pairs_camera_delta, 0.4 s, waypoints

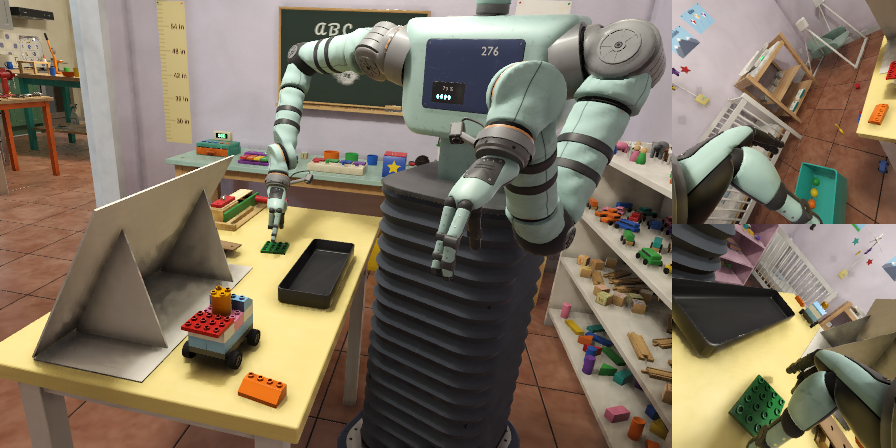R -151 21 1146, -6 94 33, -10 32 -94, 61, tips 12 -10 103, 13 89 104, 5 37 65. L 143 35 514, -5 94 33, 61 -23 75, 81, tips 13 10 103, 18 -89 104, 3 -90 105. Base. Camera 457, 5 -94 -33

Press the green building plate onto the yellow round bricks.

R: position x=-5 y=+16 z=+5 rotation rx=+0.5 ry=+0.0 rz=+0.1 grip=-8 thumb thumb_x=+1 thumb_y=+4 thumb_z=+1 index index_x=+0 index_y=-6 index_z=+2 middle middle_x=+0 middle_y=+0 middle_z=-2 | L: position x=+0 y=+0 z=+0 | base forward=+0 left=+0 turn_left=+0.0
